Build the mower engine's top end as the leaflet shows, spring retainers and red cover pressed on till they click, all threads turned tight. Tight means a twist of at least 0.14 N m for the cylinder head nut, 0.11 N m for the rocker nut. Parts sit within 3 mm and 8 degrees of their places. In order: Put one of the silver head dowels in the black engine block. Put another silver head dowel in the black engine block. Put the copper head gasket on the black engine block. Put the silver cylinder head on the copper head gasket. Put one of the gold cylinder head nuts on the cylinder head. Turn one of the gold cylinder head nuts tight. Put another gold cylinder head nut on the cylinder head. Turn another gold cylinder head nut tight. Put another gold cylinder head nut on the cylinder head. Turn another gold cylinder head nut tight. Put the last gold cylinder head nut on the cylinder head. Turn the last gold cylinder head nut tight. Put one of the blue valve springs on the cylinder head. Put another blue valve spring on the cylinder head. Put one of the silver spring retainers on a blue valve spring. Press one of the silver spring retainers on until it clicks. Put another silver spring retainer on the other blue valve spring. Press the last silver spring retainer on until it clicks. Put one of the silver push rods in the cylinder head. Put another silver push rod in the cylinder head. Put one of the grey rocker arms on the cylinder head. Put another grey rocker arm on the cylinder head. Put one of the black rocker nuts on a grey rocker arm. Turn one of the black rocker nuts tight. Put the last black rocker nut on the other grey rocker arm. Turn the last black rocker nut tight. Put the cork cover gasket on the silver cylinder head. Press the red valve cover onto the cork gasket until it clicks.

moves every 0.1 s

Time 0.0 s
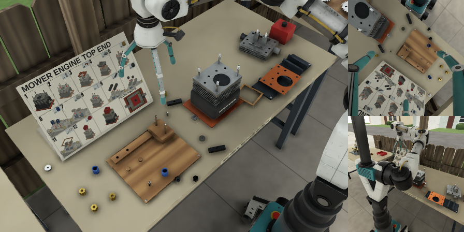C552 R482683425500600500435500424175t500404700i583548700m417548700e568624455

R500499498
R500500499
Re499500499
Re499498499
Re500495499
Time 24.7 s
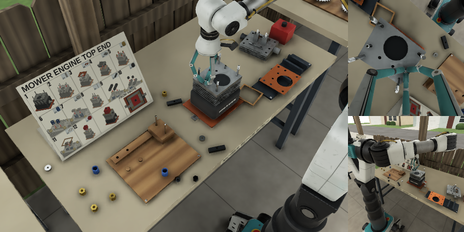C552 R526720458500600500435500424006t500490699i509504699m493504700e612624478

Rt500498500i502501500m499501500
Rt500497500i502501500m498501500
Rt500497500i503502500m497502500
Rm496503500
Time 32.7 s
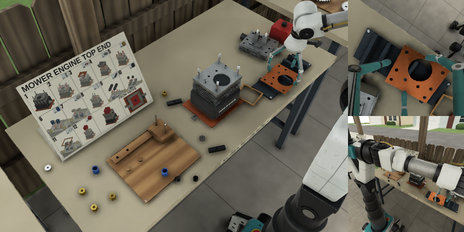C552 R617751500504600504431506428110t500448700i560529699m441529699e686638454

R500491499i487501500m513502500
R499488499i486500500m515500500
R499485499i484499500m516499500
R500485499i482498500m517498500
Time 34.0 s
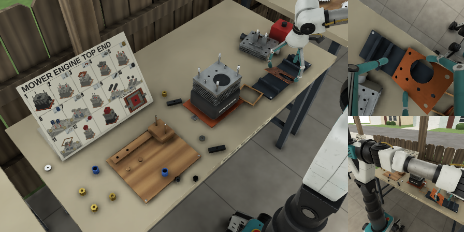C552 R617746500504600505431506428117t500441700i559532699m441532699e687638452

Ri467493498m532493498
Ri466493498m534493498
Ri464493498m535492498
Ri463492498m536492498
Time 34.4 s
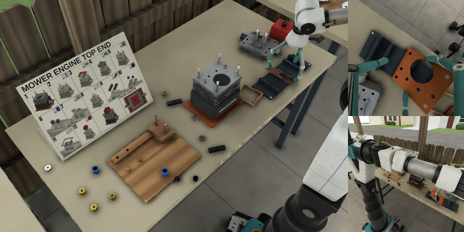C552 R617746500504600505431506428116t500441700i559532699m442531699e687638452

R500502499i461492497m537492497
R500507498i460492497m538492497
R500512498i459492496m539492497
R500514498i458491496m539492497
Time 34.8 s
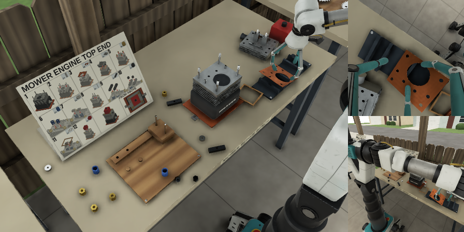C552 R617748500504600505431506428076t500441700i527526697m473526697e687638453

R500511498i512501502m486502502
Rt500506500i523502504m478502504
Rt500501500i528506503m473506503
Rt500494500i521507501m480507501
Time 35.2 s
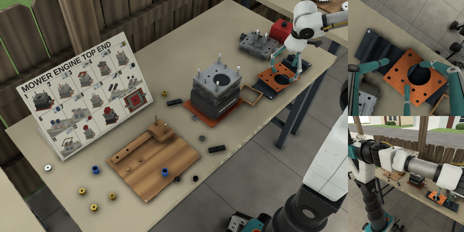C552 R617751500504600505431506428088t500444700i540526699m460526699e686638454

Rt500486500i521509500m475511500
Rt500483499i524512499m474513498
Rt500483500i520511499m472515497
Ri510506500m478512497
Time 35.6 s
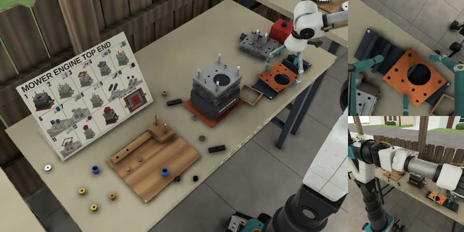C552 R617751500504600505431506428145t500425699i568539699m428541698e686638454

Rm492505499
R500497499m507497502
R500487498i499499500m511494502
R499474498m509495502
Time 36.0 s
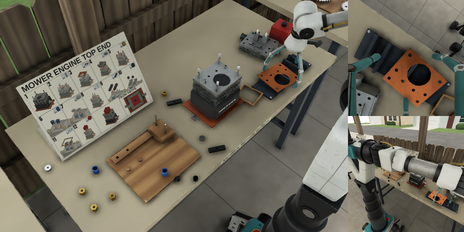C552 R617751500504600505431506428153t500419700i571541700m426543699e686638454

R498463497
R498458497
R499467497m501500500
hold
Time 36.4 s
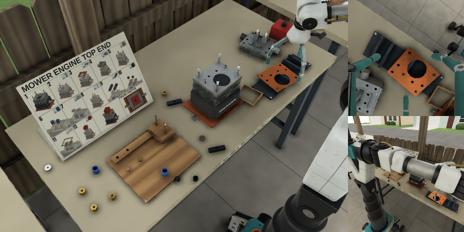C552 R617739499504600505431506428150t500419700i570540700m429541700e689638451

R500491498
hold
hold
hold
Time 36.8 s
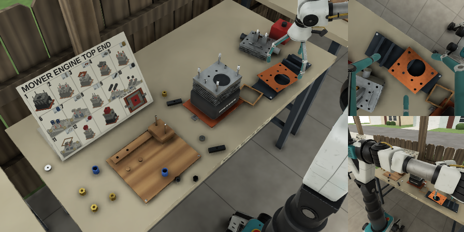C552 R617738499504600505431506428149t500419700i570540700m430541699e689638450

R500509501500507500500
R500520504500514500500
R500529505500517500500
R500530505500516500500
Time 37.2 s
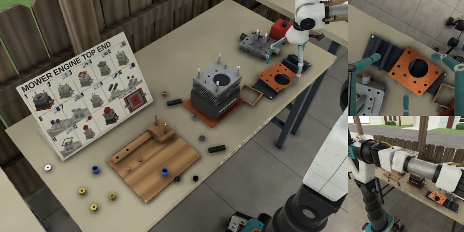C552 R617744500505600504423506437149t500419700i570540700m430541699e687638452

R501527503500511500500
R501523501
R501516500
R500508499
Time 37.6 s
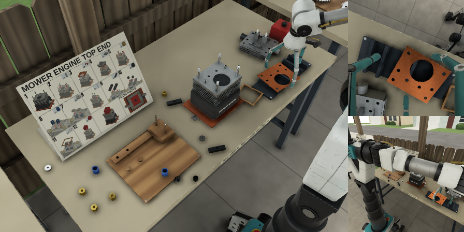C552 R617751501505600503418506443149t500419700i570540700m430541699e684638455

hold
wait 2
Rt500502500i497499500m502498500
Rt500508500i493496500m507496500
Rt500511500i489494500m510494500
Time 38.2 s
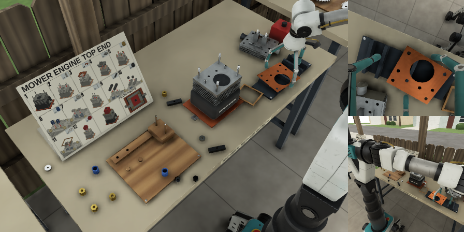C552 R617751501505600503418506443143t500422700i567539699m433539699e684638455

Rt500511500i489494500m511494500
Rt500511500i499500500m501500500
Rt500505500i498499501m502499501
Rt500504500i492495501m508495501
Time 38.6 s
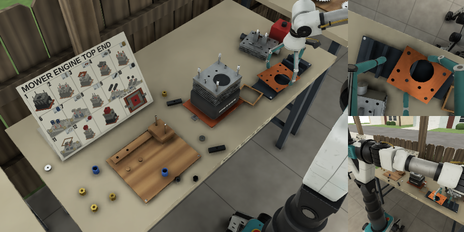C552 R617751501505600503418506443125t500436700i561535699m438535699e684638455

Rt500507500i484491501m517491501
Rt500513500i477487500m523487500
hold
hold
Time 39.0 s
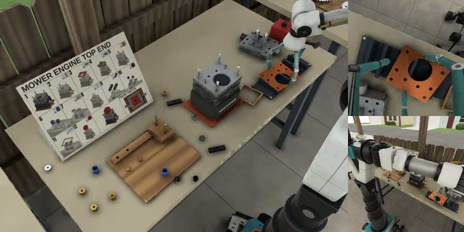C552 R617751501505600503418506443110t500447700i560528700m440528700e684638455

Rt500493500i491501500m509501500
Ri490502500m510502500
R501497499i488502500m512502500
R500495498i486502500m514502500
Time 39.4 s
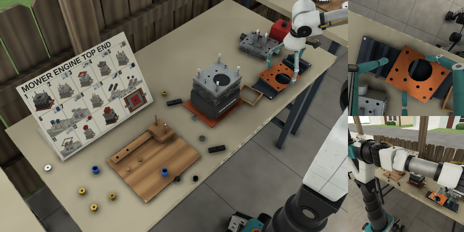C552 R617751501505600503418506443116t500441700i560530699m440530699e684638455

R500491498i485501500m516501500
R499488499i483499500m517499500
R500485499i482498500m519498500
R500485499i480497500m520497500
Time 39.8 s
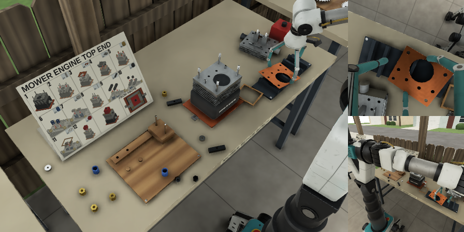C552 R617749501505600503418506443118t500440700i560532699m440533699e685638455

R500488498i478497500m522496500
Ri476496500m523496500
Ri475496500m525495500
Ri473495500m527495500
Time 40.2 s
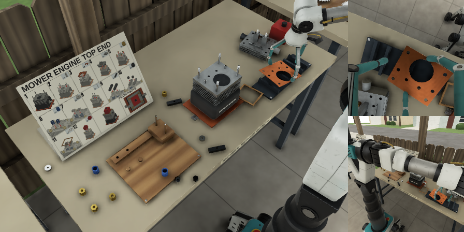C552 R617746501505600503418506443118t500440700i560532699m440533699e685637454

Ri472495499m528494499
Ri470494499m530493499
Ri468494499m531493499
Ri467493499m533493499
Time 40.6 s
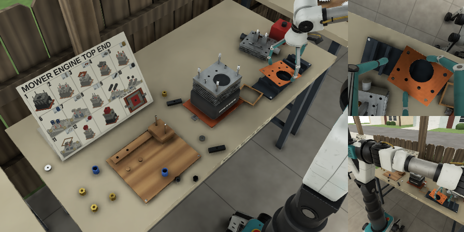C552 R617746501505600503418506443117t500440700i560532699m440532699e685637454

Ri465493498m534492498
Ri464492498m536492498
Ri462492498m537491498
R497494498i461492497m539491497
R492486495i459491497m541491497
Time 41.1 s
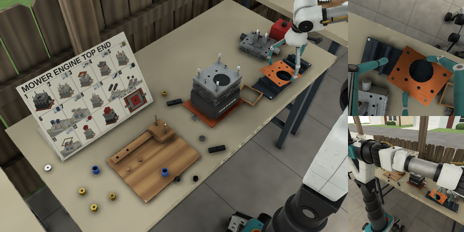C552 R617746501505600503418506443117t500440700i560532699m440532699e685637454

R483476492501499500500i458491497m542491497
R474467487501499499500i456490496m544490496
R466460484502498499500i455490496m545490496
R462456483501498498500i454490496m546490496
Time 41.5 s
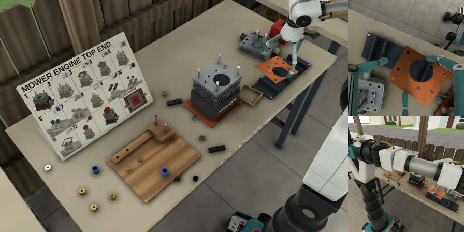C552 R609736498506600505419508442117t500440700i560532699m440532699e684637455

R460455482501498498500i453490496m547490496
R460454482501498498500i452490496m548490496
R459454481501498498500i450489496m549490496
R460454481502498498500i449489495m551490495
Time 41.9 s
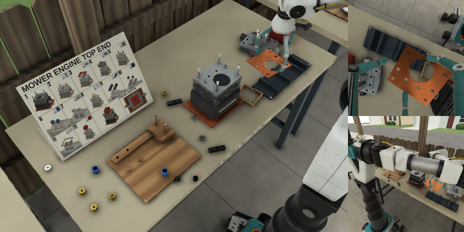C552 R597722493508599506420510440117t500440700i559532699m440532699e678636460

R458455481502497498500
R457457481i449490495
R455460480501497498500m552490495
R452465478501497498500i448491495m552491495
